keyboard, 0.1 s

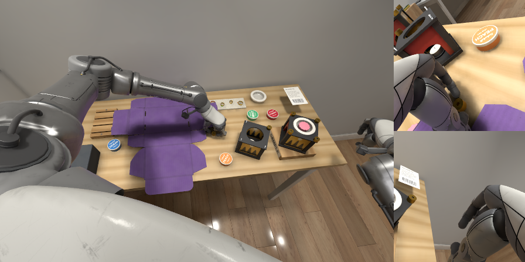R 536 519 315, 17 95 26, 38 -31 87, 14, tips 16 29 122, 18 72 124, 7 47 80, -11 43 71. L 76 708 458, 0 100 0, -91 0 41, 15, tips 16 -28 122, 18 -72 123, 7 -47 80, -11 -44 71. Base. Head 24 56. Camera 1512, 0 83 56, 100 0 0

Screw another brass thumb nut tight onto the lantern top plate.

R> x1 L> x1 thumb 0 -2 0 index 0 2 0
